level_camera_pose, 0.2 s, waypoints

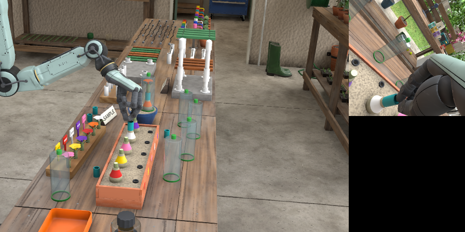R -129 653 1608, 1 93 -36, 97 -9 -21, 0, tips 20 48 149, 31 62 150, 9 63 150, -14 48 79. Base. Camera 817, 2 37 93, 100 -5 0
R468663652501593464597491479000t500500500i500500500m500500500r500500500 B500500500

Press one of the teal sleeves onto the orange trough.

R467665652501593464597491479000t501516494i498493496m499492496r500500497
